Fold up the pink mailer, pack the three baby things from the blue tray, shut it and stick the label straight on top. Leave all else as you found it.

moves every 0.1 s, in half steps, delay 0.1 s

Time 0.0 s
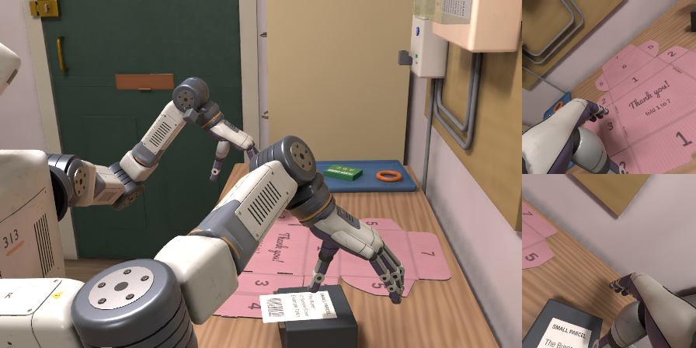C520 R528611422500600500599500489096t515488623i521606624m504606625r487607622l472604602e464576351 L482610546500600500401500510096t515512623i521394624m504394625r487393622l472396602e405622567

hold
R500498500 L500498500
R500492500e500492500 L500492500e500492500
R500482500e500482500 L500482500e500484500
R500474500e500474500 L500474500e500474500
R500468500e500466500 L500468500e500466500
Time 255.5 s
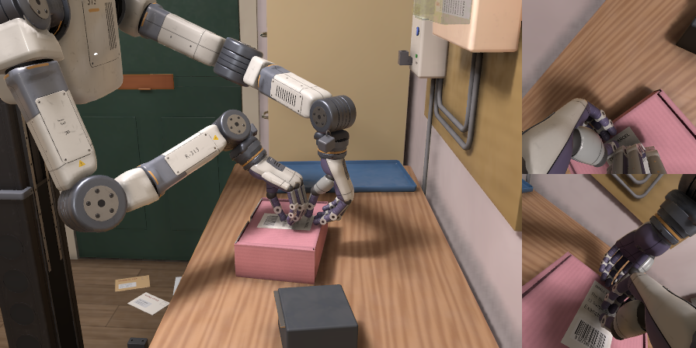C520 R509620509506600497597493476003t516539623i521557625m504558625r488558622l472560609e422590460 L523619507442580514422440519006t515464624i521442625m504443625r487441622l472439609e484546569

R496512502500500502500t500506498i500496499m500498499
R486512503502500504500t500498501i500500501m500501500 Lm499480506
R475512508501500508500t499493502i500503501m500501501 L502518500m499479506
R469512507501500508500
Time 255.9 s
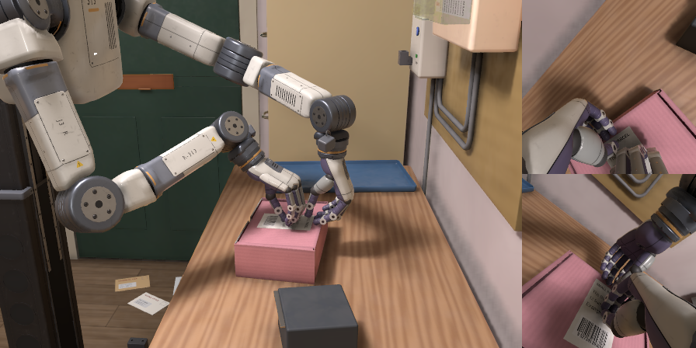C520 R507620509506600498597493476000t516543622i521557625m504557624r488558622l473560609e421591460 L523619507442580514422440519006t515464624i521442625m504443625r487441622l472439609e484546569

R465514509501500510500 Li500492503
R465514507501500510500t500498501
R467514507501500510500
R467516507501500510500i500496499 Lm499479506
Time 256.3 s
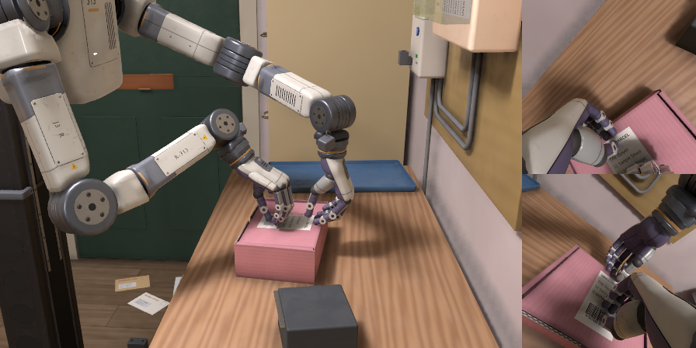C520 R500620511502600499597497476008t515536624i521560626m504558625r488558622l473560609e418592461 L523619507442580514422440519006t515464624i521443626m504443625r487441622l472439609e484546569

R465516509501500510500 Li501491502m499478506
R463516509501498510500i500490498
R463518509501498512500i499488497
R471514505i499492498e488502499
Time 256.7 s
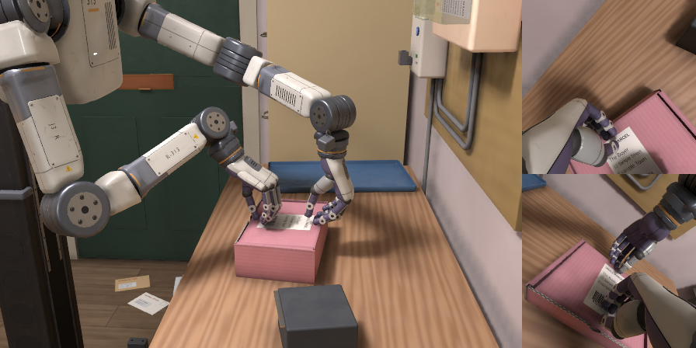C520 R494620513499600500597501476007t515536625i521558626m504558625r488558622l473560609e414593461 L523619507442580514422440519006t515464624i521443626m504443625r487441622l472439609e484546569

R480514504499500508500e494500499 Li501490501
R490510501i500499500 Lm499477505
Ri500501500
R498510500i501502501 Li501491502
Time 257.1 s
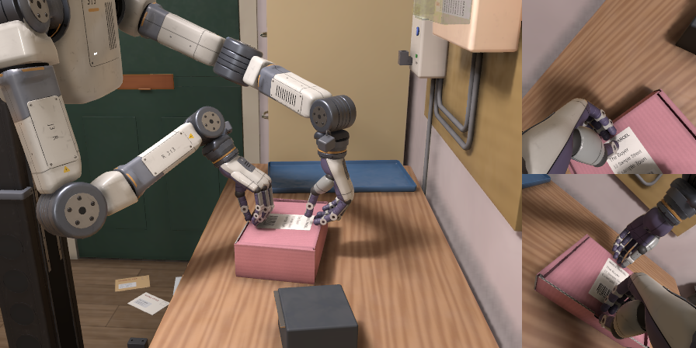C520 R490621514496600499597504476004t515536624i521553624m504557625r488558622l473560609e413593461 L523619507442580514422440519007t515464624i521441625m504443625r487441622l472439609e484546569

Ri501502501
Ri501503501 Lm499477506
Li501492503
R500508500i500503501 L502516502
R500498500i500504501 L502508502
R498486500t500497500i500507501m500503501r500502500l500503500 L501496506t500503500i501489502m499474505r500497500l500498500
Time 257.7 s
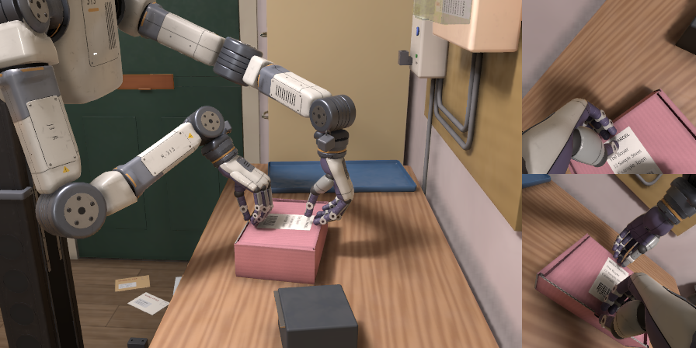C520 R490621514496600499597504476005t515536625i521555625m504558625r488558622l473560609e413593461 L523619507442580514422440519008t515464624i521441626m504441625r487441622l472439609e484546569

R496470498502500502500m500503500 L503478510500500500500
R493458491t500495500i500505500m500505500r500505500l500505500 L506464521t500506500i500489500m500475502r500494500l500495500e514480538
R486458483t500496500r500505500l500504500 L507462537498500496500i499499499m500484501
R478462476500500502500t500495500i500504500m500505500r500505500l500505500 L503462549499500494500t500507500i499501498m500499498r500494500l500493500
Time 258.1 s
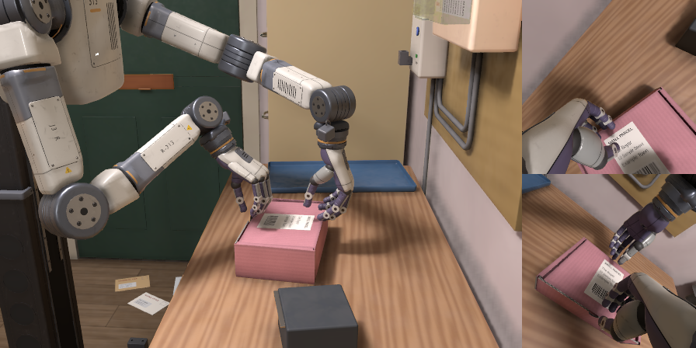C520 R489616513495600500597505476014t515533625i521562626m504561625r488561622l472564609e413593461 L523615508442580514422441519028t515468624i522430627m504419629r487438622l472436609e486544574

R473466471t500495500i500504500m500505500r500505500l500505500 L500466558499500494500i500503499m500514497
R475468469t500495500i500504500m500504500r500504500l500504500 L502468560499500494500t500507501i500497500m500512497r500493500l500493500
R475470469502500502500t500494500i500505500m500505500r500505500l500505500 L504472561497500492500i500497500m500508498
R477470470i500504500m500504500r500504500l500504500 L504472559497500492500t500507500i500494500m500499499r500493500l500493500
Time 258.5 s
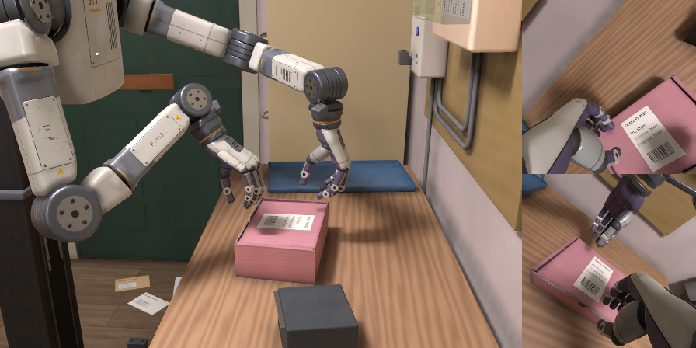C520 R484608507494600500597506476025t515527625i521567626m504567625r488568622l472570609e411593457 L524608520446583513419445520032t515475624i521431626m504425626r487431622l472428609e488542589

R477468470t500494500i500506500m500506500r500506500l500506500 L502470560499500494500
R475468469 L502468560499500494500t500504500i500496500m500497500r500496500l500496500e496480568
R475468467500500502500t500494500i500506500m500506500r500506500l500506500 L502470560499500492500t501505500i500495500m500496500r500496500l500496500e494478568
R475468469e496494476 L502472560499500492500t501505500i500495500m500495500r500496500l500496500
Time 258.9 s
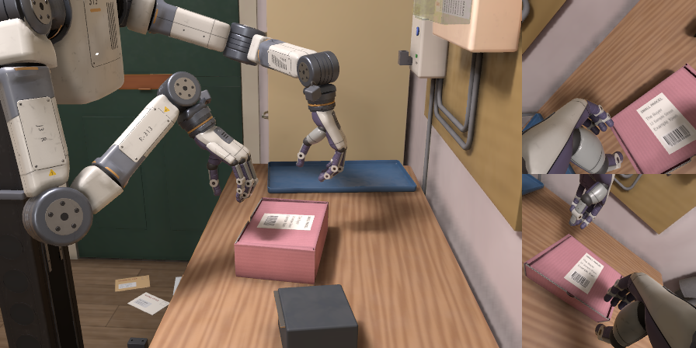C520 R479601501493600501597507476038t515520625i521573626m504573625r488574622l472576609e409592453 L525601532451586512416450521042t514482624i521425626m504424625r487424622l472422609e487539604

R475468469502500502500t500493500i500507500m500506500r500506500l500506500e496492476 L504472561499500492500t500506500i500494500m500494500r500494500l500494500
R477470470t500496500i500504500r500504500l500504500 L504470561497500494500
R480474474t500496500i500504500m500504500r500504500l500503500 L503474555497500494500t500504500i500496500m500496500r500496500
R484478480500500502500 L502478546499500494500l500498500
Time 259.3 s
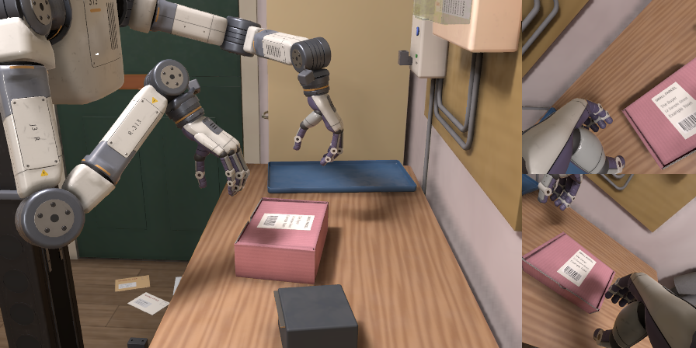C520 R474594494492600502597508476052t514514625i521580626m504580626r488581622l472583609e407591448 L525595546457590510413456521056t515489624i521417626m504418625r487417622l472414609e485536617

R489486487 L501486530l500499500
L501494514
hold
L500500500
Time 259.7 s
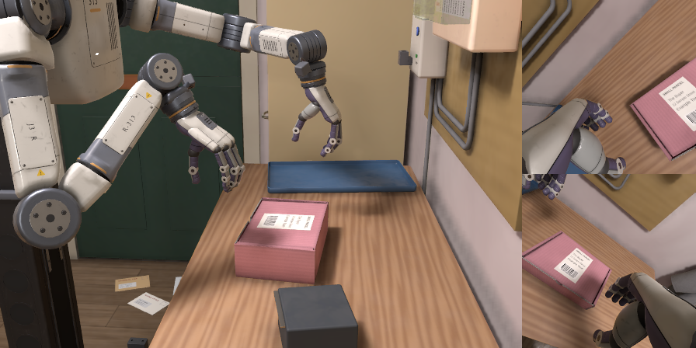C520 R472592492492600502597509476055t514512625i521582626m504582626r488582622l472584609e407590446 L526592551459591510412458522059t515490624i521416626m504416625r487415622l472413609e482534624

hold
L500500500
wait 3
L498500500
hold
hold
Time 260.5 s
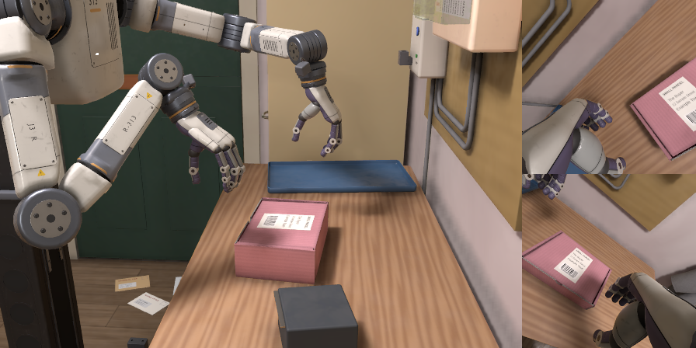C520 R472592492491600502597509476055t514512625i521582626m504582626r488582622l472584609e407590446 L525592551459591510412458522060t515490624i521416626m504416625r487415622l472413609e482534624

hold
hold
hold
hold
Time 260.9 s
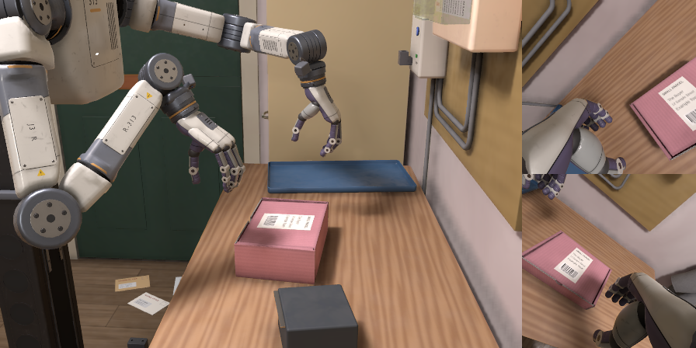C520 R472592492491600502597509476055t514512625i521582626m504582626r488582622l472584609e407590446 L525592551459591510412458522060t515490624i521416626m504416625r487415622l472413609e482534624

hold
hold
hold
hold
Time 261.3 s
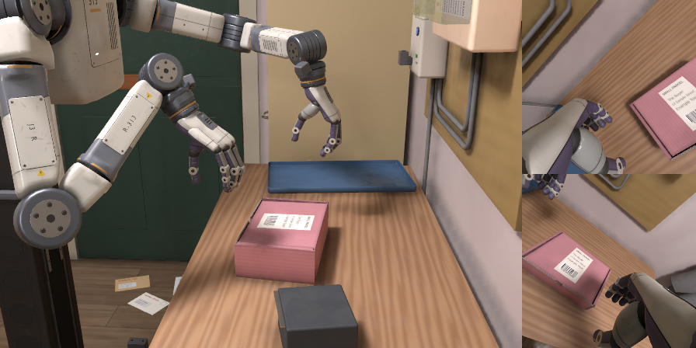C520 R472592492491600502597509476055t514512625i521582626m504582626r488582622l472584609e407590446 L525592551459591510412458522060t515490624i521416626m504416625r487415622l472413609e482534624

done
